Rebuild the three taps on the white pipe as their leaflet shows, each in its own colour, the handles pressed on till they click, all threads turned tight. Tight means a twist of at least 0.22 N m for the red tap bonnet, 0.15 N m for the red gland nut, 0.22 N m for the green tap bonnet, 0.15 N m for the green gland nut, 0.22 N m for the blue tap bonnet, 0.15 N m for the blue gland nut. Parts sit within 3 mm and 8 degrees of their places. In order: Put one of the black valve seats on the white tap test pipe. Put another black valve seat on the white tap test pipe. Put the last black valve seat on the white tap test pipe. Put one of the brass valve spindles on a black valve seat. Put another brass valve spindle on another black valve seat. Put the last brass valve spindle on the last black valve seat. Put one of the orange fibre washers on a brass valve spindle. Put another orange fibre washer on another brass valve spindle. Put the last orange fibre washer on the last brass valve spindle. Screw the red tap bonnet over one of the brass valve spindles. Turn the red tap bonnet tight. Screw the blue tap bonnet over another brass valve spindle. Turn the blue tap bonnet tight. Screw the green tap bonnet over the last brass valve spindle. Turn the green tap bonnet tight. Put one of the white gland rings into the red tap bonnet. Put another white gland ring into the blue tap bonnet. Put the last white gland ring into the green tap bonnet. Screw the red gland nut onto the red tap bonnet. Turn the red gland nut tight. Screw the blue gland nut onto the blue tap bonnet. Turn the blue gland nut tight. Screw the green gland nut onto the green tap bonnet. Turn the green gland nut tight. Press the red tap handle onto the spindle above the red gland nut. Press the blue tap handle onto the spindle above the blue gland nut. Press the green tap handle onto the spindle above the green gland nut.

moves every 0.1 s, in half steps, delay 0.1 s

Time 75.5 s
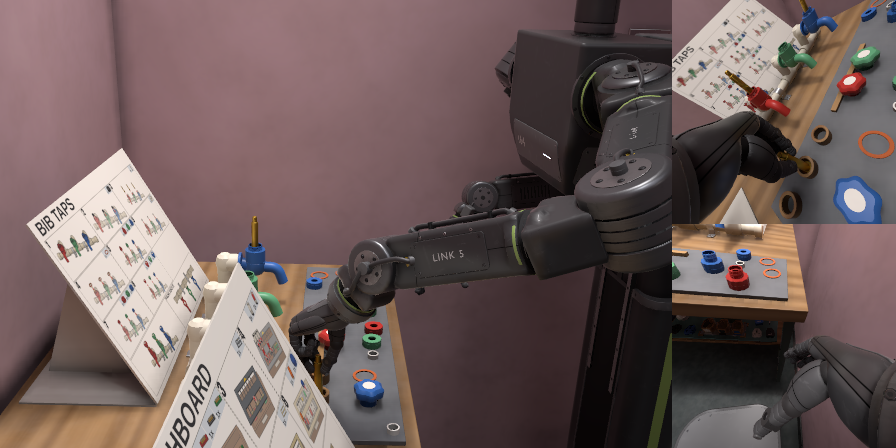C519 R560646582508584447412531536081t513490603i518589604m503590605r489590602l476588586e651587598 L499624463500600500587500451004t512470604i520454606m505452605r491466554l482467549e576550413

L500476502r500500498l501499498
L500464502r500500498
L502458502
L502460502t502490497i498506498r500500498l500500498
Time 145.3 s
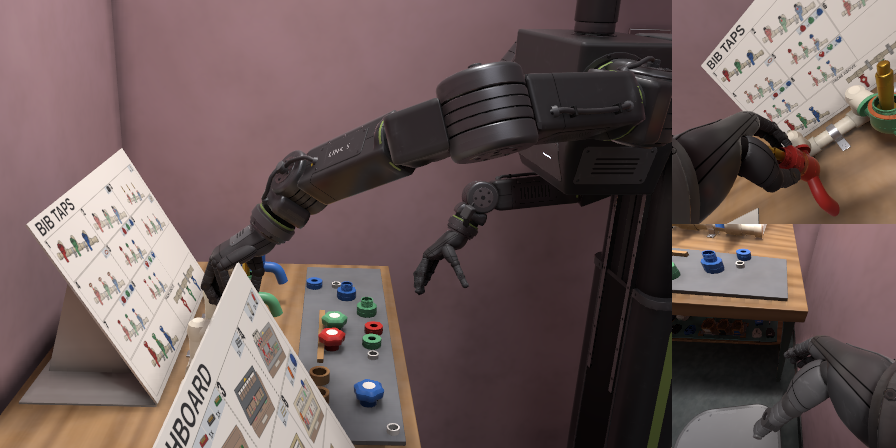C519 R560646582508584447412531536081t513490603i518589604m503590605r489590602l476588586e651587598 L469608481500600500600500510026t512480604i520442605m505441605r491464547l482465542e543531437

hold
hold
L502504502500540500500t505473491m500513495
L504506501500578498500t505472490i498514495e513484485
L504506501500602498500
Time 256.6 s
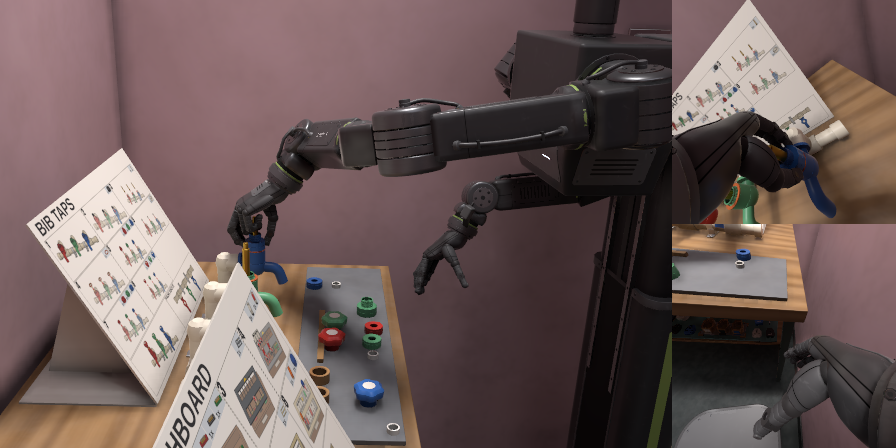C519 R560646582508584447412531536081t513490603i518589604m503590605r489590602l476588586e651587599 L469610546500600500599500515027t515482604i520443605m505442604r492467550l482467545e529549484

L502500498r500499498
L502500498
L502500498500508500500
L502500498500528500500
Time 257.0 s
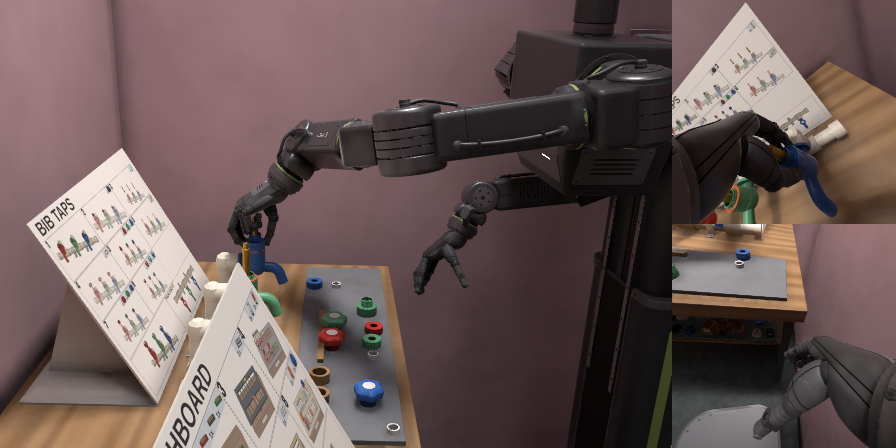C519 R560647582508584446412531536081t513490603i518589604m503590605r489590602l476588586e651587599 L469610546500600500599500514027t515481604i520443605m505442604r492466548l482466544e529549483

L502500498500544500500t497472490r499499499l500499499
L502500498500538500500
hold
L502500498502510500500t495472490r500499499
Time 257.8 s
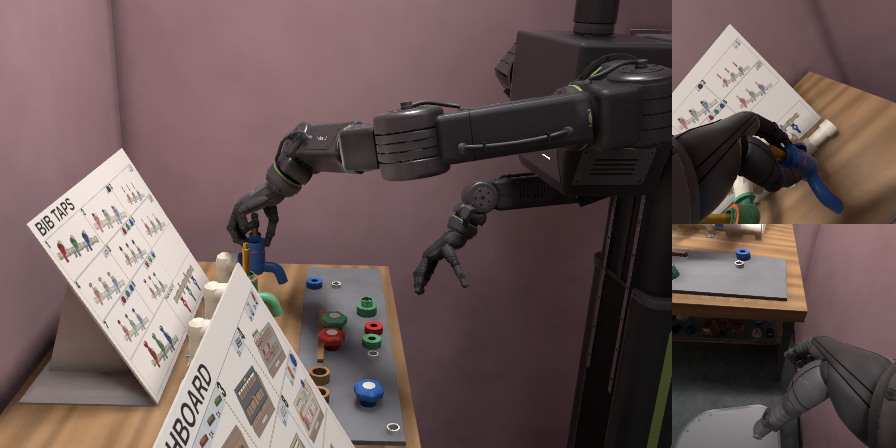C519 R560647582508584446412531536081t513490603i518589604m503590605r489590602l476588586e651587599 L469610546500600500600500493027t514481604i520442605m505442604r491464547l482465543e529549479

L502500498500544500500t494472490
hold
hold
Lt492472489
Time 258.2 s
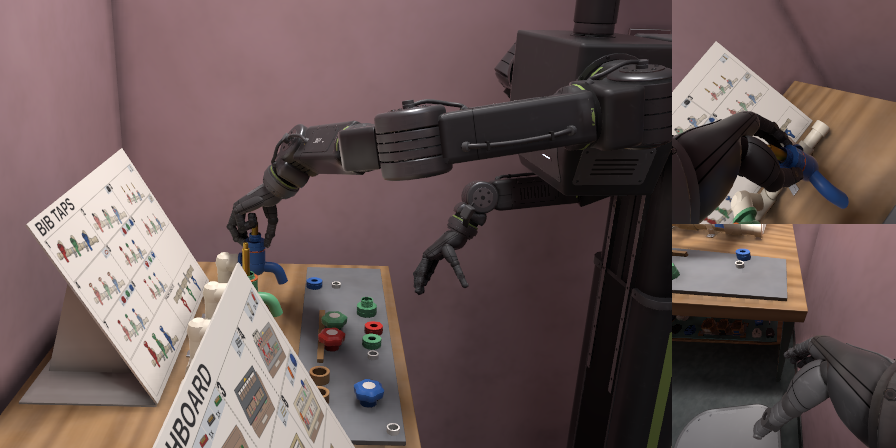C519 R560646582508584447412531536081t513490603i518589604m503590605r489590602l476588586e651587599 L469610546500600500596500474027t515481604i520442605m505442604r491464547l482465543e529548476

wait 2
Lt495486496i499508498m500504499
Lt500501500i500501500m500501500
Li500499500m500499500
Lt499501500i500498500m500498500
Lt498501500i500498500m500497500
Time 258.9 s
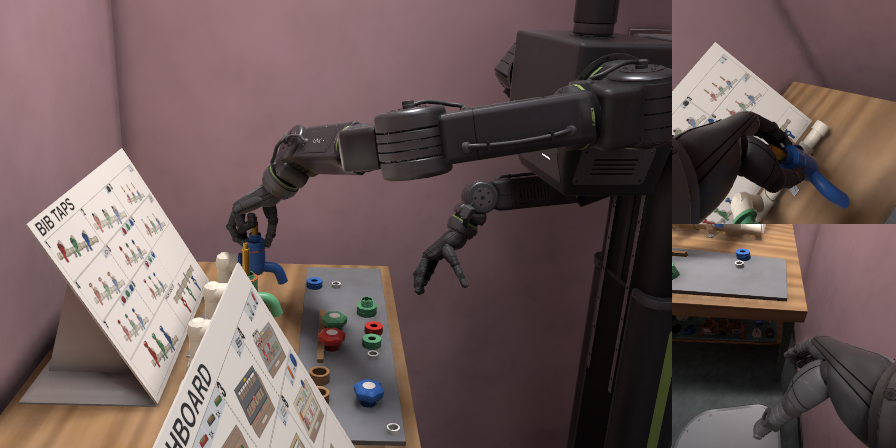C519 R560647582508584447412531536081t513490603i518589604m503590605r489590602l476588586e651587599 L469610546500600500596500473029t517484604i520441605m504442604r491464547l482465543e529548475

L502496498t498502500i500498500m500497500
L502488498t497508500i500493500m500491501r500500501l500501503
L502474498t497507500m501493501r500501505
L502454500t498504500r500501504l500502505
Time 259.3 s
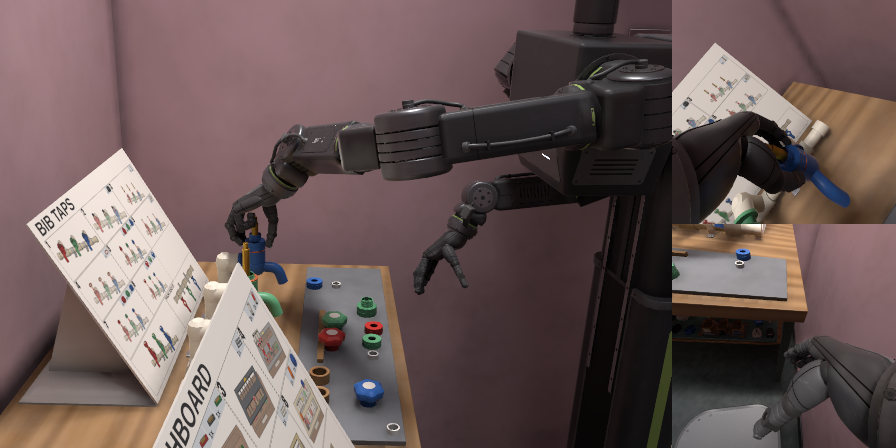C519 R560646582508584447412531536081t513490603i518589604m503590605r489590602l476588586e651587599 L469609545500600500596500472040t514488605i520436605m504435605r492464547l482466544e529548475

L502436500t499500500r500501506l500500503
L504430499r500501504l500500502
L504432499r500501504l501500501e495460497
L504446499t500499500r500500502l500500501
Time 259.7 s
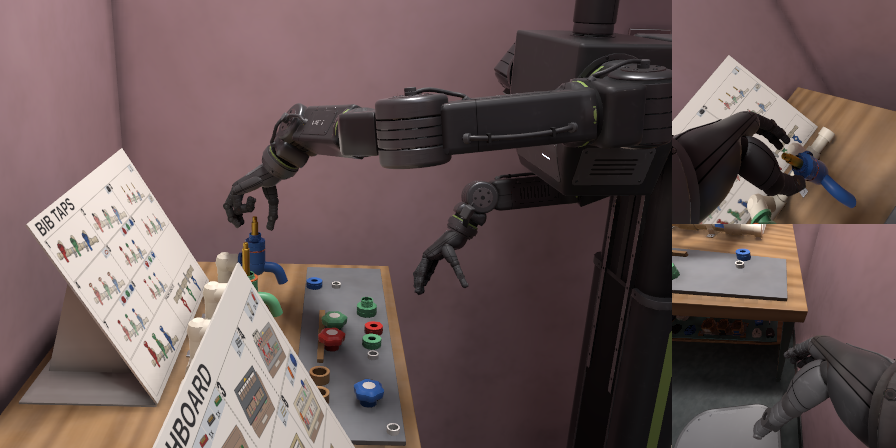C519 R560646582508584447412531536081t513490603i518589604m503590605r489590602l476588586e651587599 L469600545500600500596500472045t513490605i520433605m505432605r492466554l481466548e529544474

L502460500l500500501
L502476500l500500501
hold
hold
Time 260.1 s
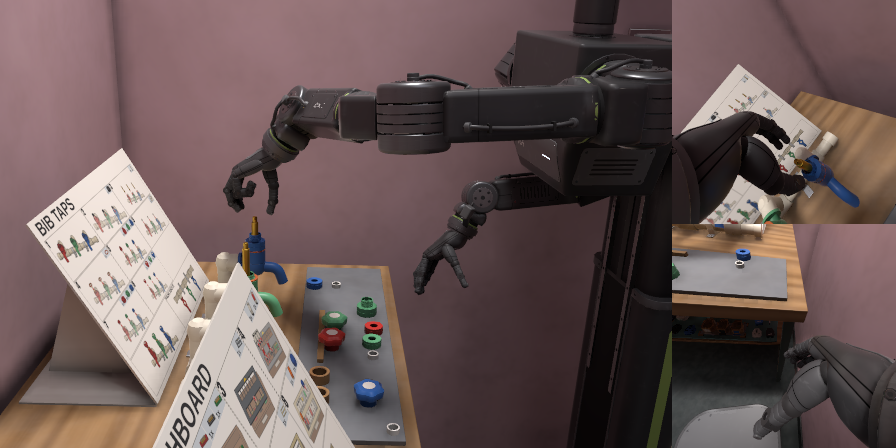C519 R560646582508584447412531536081t513490603i518589604m503590605r489590602l476588586e651587599 L469594545500600500596500472044t513489605i520433605m505432605r492466555l481466549e528539473

Ll501500501
hold
hold
Ll500501500
hold
L502500500
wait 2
L510486498
L524476497500502500500
L547474493
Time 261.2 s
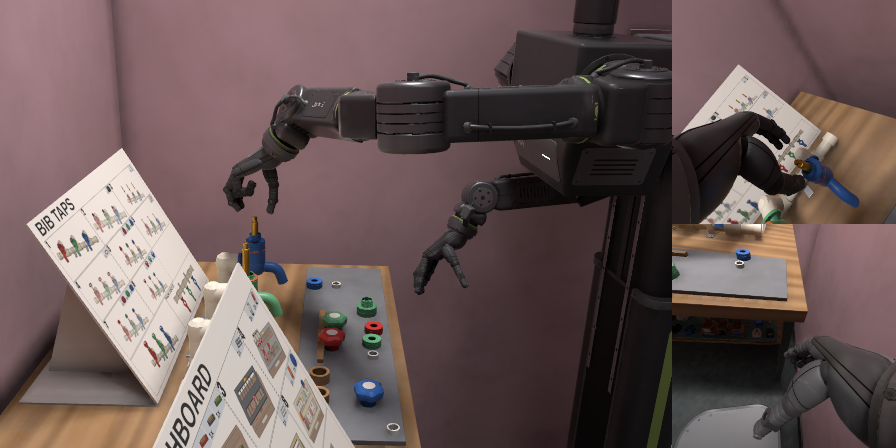C519 R560647582508584447412531536081t513490603i518589604m503590605r489590602l476588586e651587599 L469593546500600500596500472044t513489605i520433605m505432605r492466555l482467550e528539473

L573488486
L594516481500502500500
L607544475e512512449
L613568471500504498500e515528450
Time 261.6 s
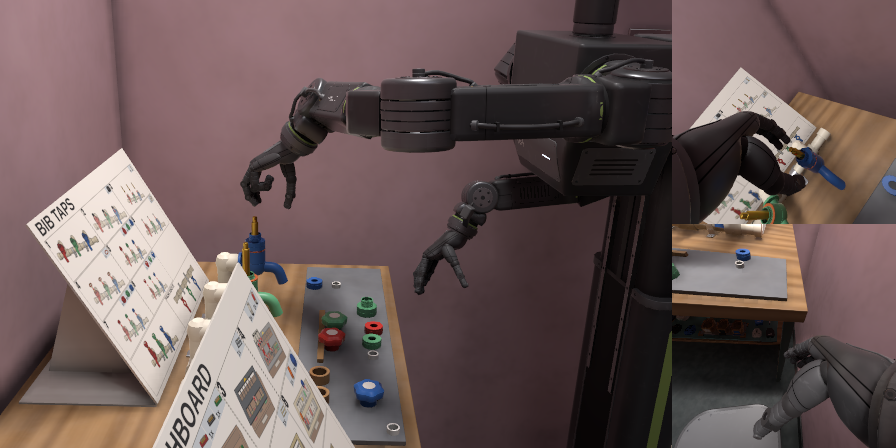C519 R560646582508584446412531536081t513490603i518589604m503590605r489590602l476588586e651587599 L479591544499600500596501471044t513489605i520433605m505432605r492466555l482467550e529537467

L613580471500504498500e516540456
L610586470500504498500e517548462
L606590471500504498500
L602592469500504498500
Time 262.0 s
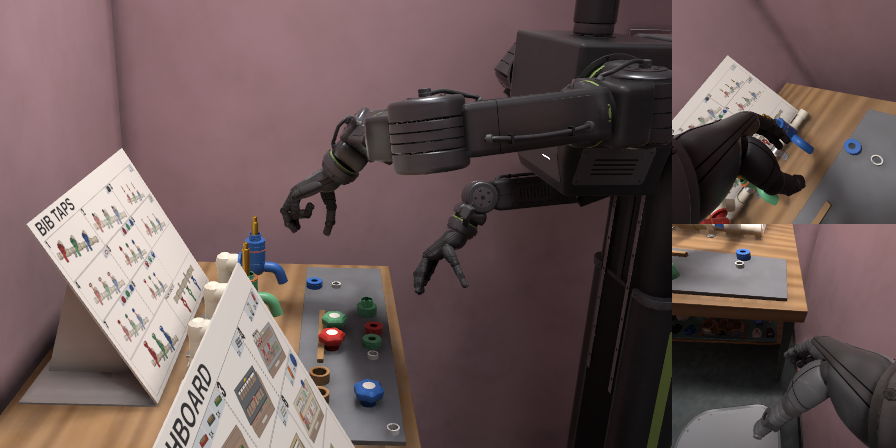C519 R560646582508584446412531536081t513490603i518589604m503590605r489590602l476588586e651587599 L496603540499600500595501469044t513489605i520433605m505432605r492466555l482467550e532543459

L598590470
L586582473
L573570477500502500500e519546482
L556554483
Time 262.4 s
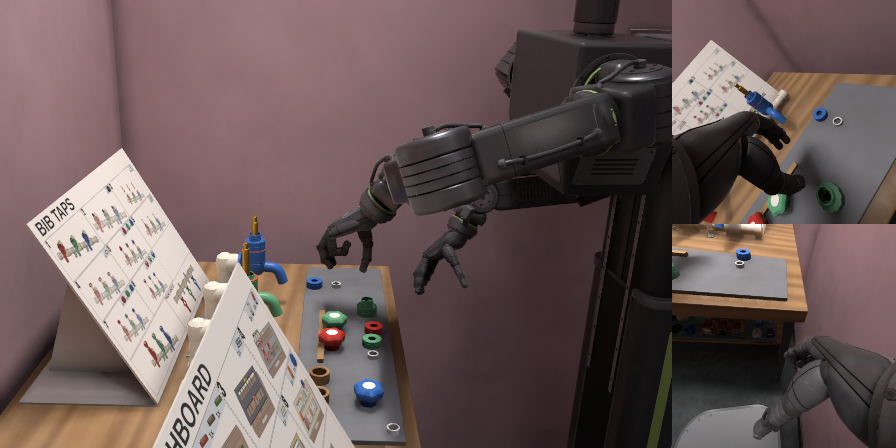C519 R560646582508584447412531536081t513490603i518589604m503590605r489590602l476588586e651587599 L512618535500600500595500468044t513489605i520433605m505432605r492466555l482467550e536553454

L538538488500502500500
L523522493
hold
hold
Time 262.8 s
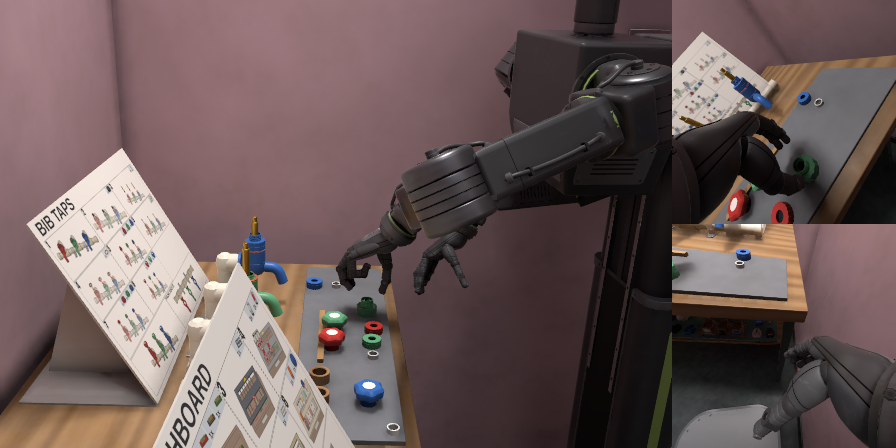C519 R560646582508584447412531536081t513490603i518589604m503590605r489590602l476588586e651587599 L519625533500600500594500467044t513489605i520433605m505432605r492466555l482467550e538558452

hold
hold
L502512500
L502524498
L502536498
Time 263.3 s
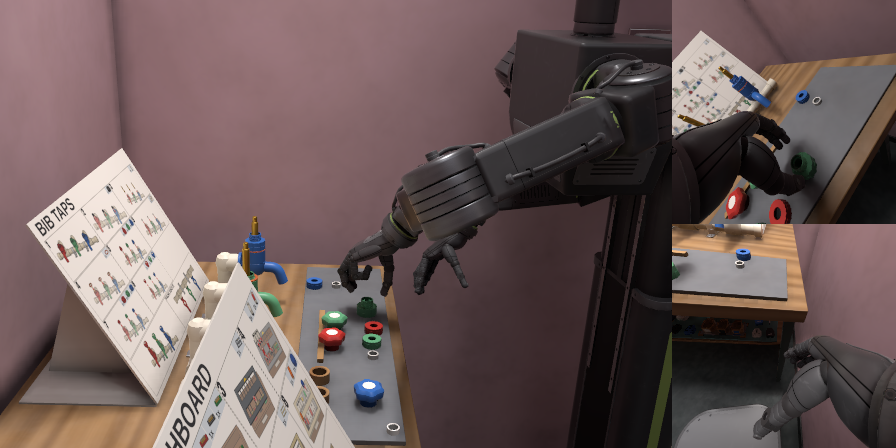C519 R560646582508584447412531536081t513490603i518589604m503590605r489590602l476588586e651587599 L520626532500600500594500467044t513489605i520433605m505432605r492466555l482467550e538558452

L502542500
L502538500
L502530500
hold
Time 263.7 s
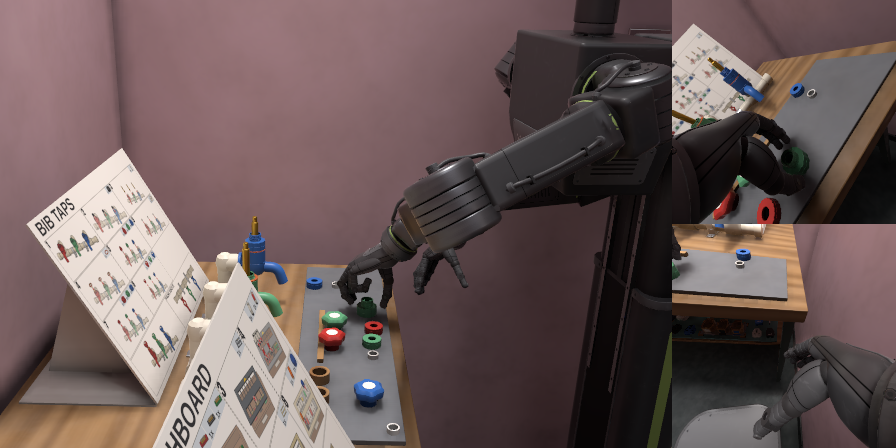C519 R560646582508584447412531536081t513490603i518589604m503590605r489590602l476588586e651587599 L520632532500600500594500467044t513489605i520433605m505432605r492466555l482467550e539562453

L502508500
hold
Lt499497500i500503500m500502500
Lt499495500i500505500m500505500
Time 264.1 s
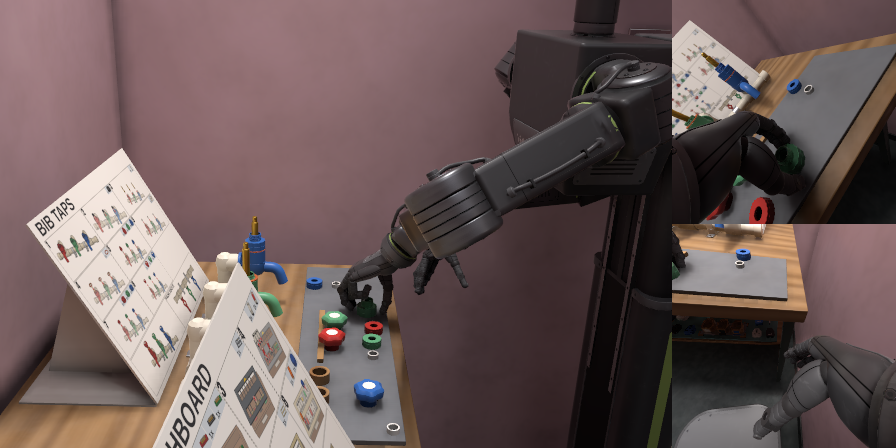C519 R560646582508584447412531536081t513490603i518589604m503590605r489590602l476588586e651587599 L520635532500600500594500467044t513489605i520433605m505432605r492466555l482467550e540564453

Li500505500
Lt500495500i500505500m500505500
Lt500496500i500505500m500504500
Lt500496500i500505500m500504500
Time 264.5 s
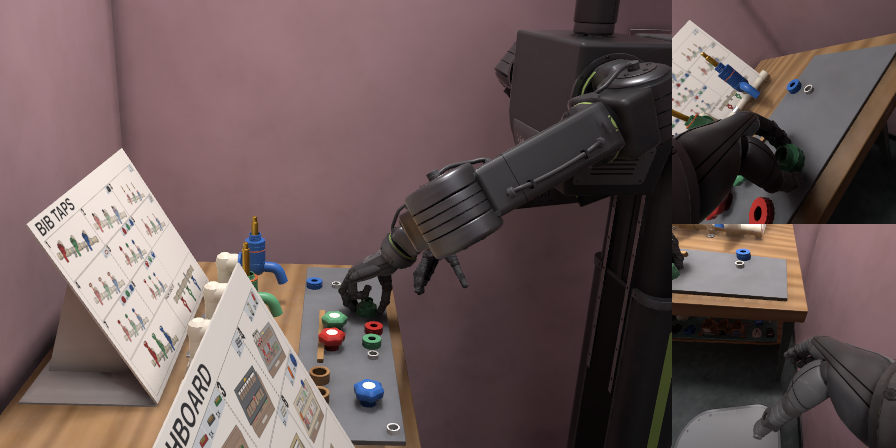C519 R560646582508584447412531536081t513490603i518589604m503590605r489590602l476588586e651587599 L520635532500600500594500467034t512485605i520438605m505437605r492466555l482467550e540564453

Lt500501500i500501500m500505500
Lt501494499i500503499m500502499
Lt502483496i499507498m500505498r500500498l500499499
Lt503473492i498512497m499509497l501500498
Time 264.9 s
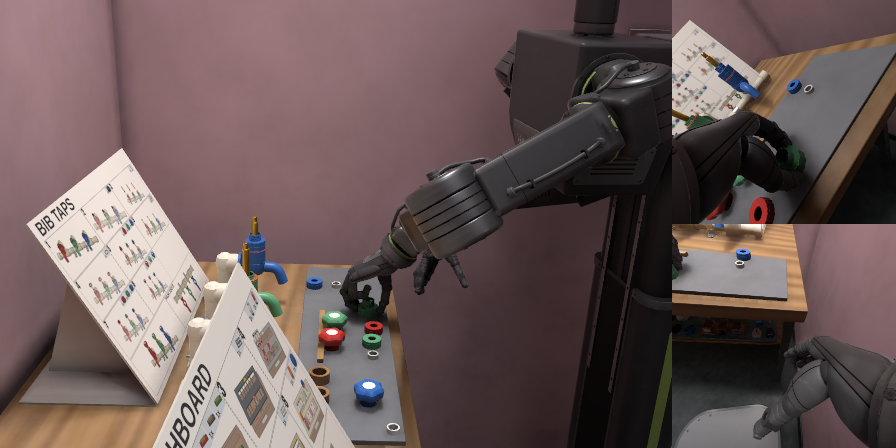C519 R560646582508584447412531536081t513490603i518589604m503590605r489590602l476588586e651587599 L520635532500600500594500467031t512485605i520441605m505441605r492466555l482467550e540564453

L502496500t503473491i498513496m499511496r500500497
L500484500t502473491i498515496m500512496l501500498
L500472500m500512496r500500498l501500498e491478498
L502464500t502475492r500500498
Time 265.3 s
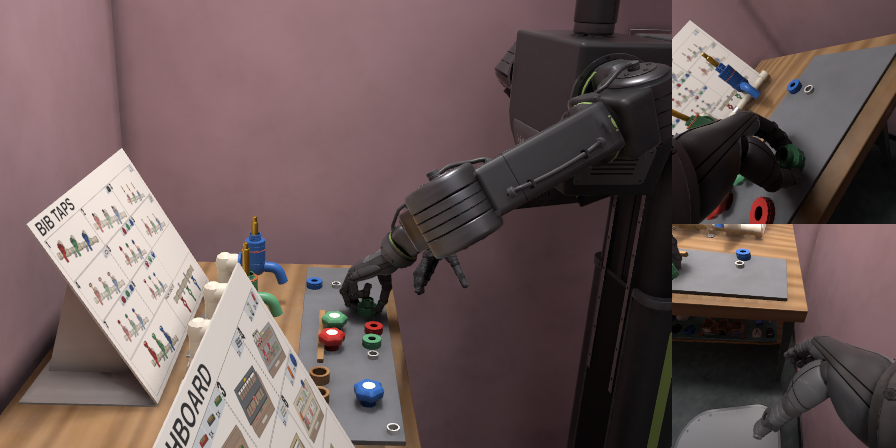C519 R560646582508584447412531536081t513490603i518589604m503590605r489590602l476588586e651587599 L520634532500600500594500467027t513481604i520441605m505441605r492466552l483467548e539564453

L502464500t503478493i499513496m500511496r500500498l500500498
L502474500t503482495i499511497m500508497r500500498l500500498
Lr500500498
Lr500500498l500499498
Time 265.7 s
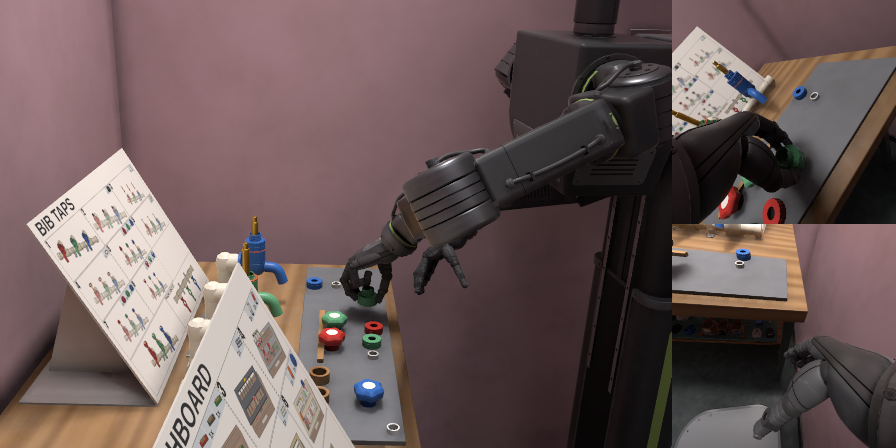C519 R560646582508584447412531536081t513490603i518589604m503590605r489590602l476588586e651587599 L519629532500600500594500467027t512481604i521441605m505441605r492466550l482467545e538560452

Lm500508498r500499498
hold
hold
L491486498
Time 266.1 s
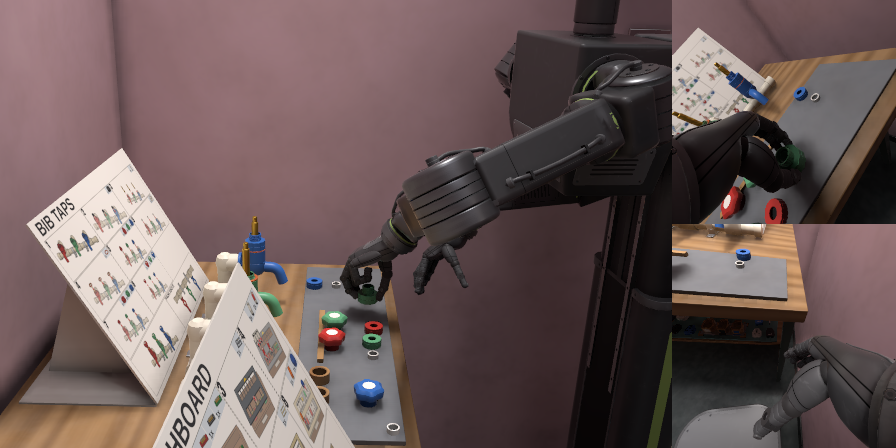C519 R560646582508584447412531536081t513490603i518589604m503590605r489590602l476588586e651587599 L520628532500600500594500467027t512481604i521441605m505441605r492466548l482466543e538560452

L480472492500498500500
L458450484500496500500r499499499l500499500
L438432476500492500500
L420418469500490500500e495432476
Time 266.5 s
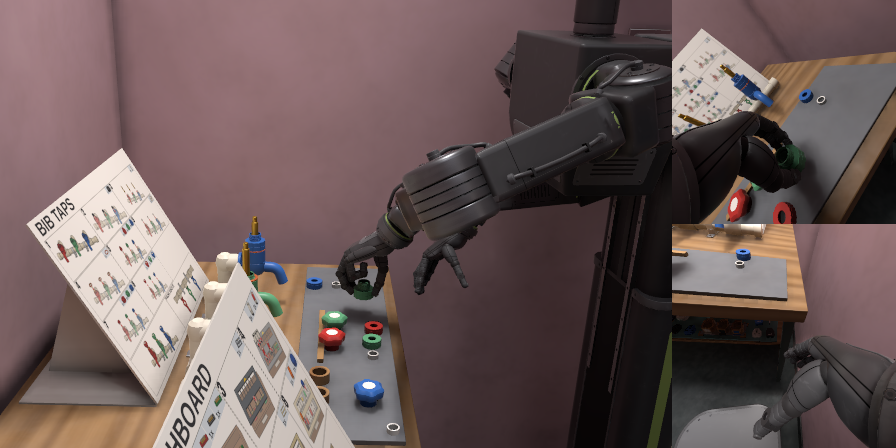C519 R560646582508584447412531536081t513490603i518589604m503590605r489590602l476588586e651587599 L517625531500600500595500468027t512481604i521441605m505441605r492465548l482466543e538557451

L414410466500490500500e496424478
L409406465500490500500
L405406464500490500500
L403408462500490500500
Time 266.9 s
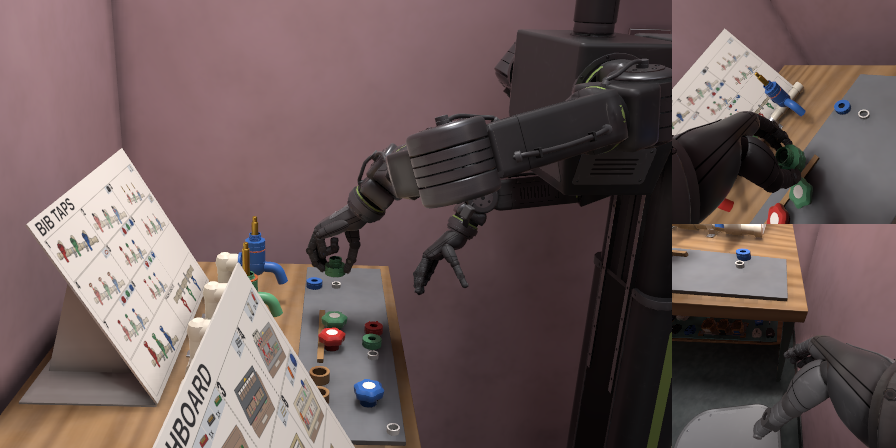C519 R560647582508584447412531536081t513490603i518589604m503590605r489590602l476588586e651587599 L503611526500600500596500473027t512481604i521441605m505441605r491465547l482465543e537546447

L401414463500490500500
L398420461500490502500
Re500500500 L398430461500490502500t503480495m500509497r500499500e495460507
L405448464500492502500t503477493i498513497m500510496
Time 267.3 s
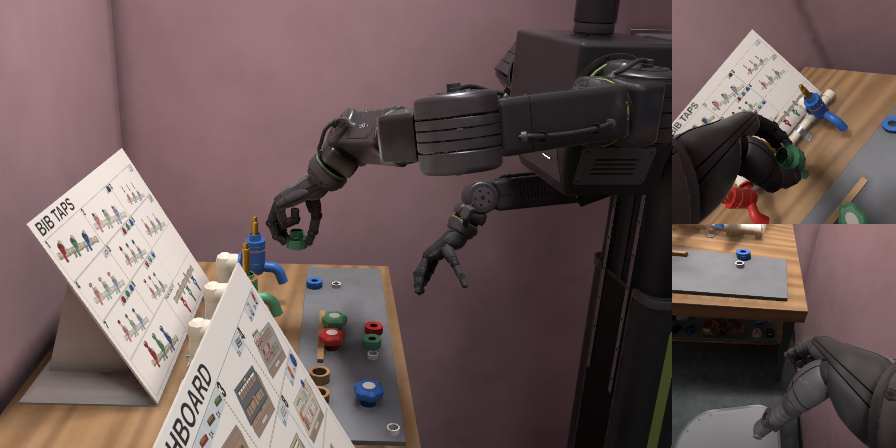C519 R560646582508584447412531536081t513490603i518589604m503590605r489590602l476588586e651587599 L487597520501600500598499478027t512481604i521441605m505441605r491465547l482465543e538537446

L416466468500492502500t503474492i498514496m500511496
L438488476t503473491m500512495
L458502482498496502500
L478506490i497515496
